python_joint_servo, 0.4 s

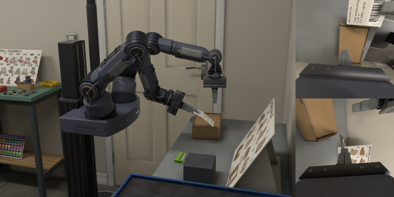R joints 1 49 22 129 24 -69 -130, 521 -74 159, 91 8 -40, 39 4 92, 0. L joints -46 73 -70 62 -135 -77 88, 596 60 177, 2 1 -100, -99 -11 -2, 0. Torso joints 540. Base. Camera 834 -1654 684, -31 91 -28, 95 32 -3
right.servo_j([0.014, 0.857, 0.389, 2.254, 0.421, -1.201, -2.275])
right.gripper.move(0.000)
left.servo_j([-0.798, 1.271, -1.228, 1.077, -2.353, -1.345, 1.542])
left.gripper.move(0.000)
torso.move(0.540)
base.move(0.000, 0.000, 0.000)

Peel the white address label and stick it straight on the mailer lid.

right.servo_j([-0.225, 1.092, 0.443, 2.055, 0.567, -1.363, -2.316])
left.servo_j([-0.798, 1.271, -1.228, 1.078, -2.353, -1.344, 1.541])
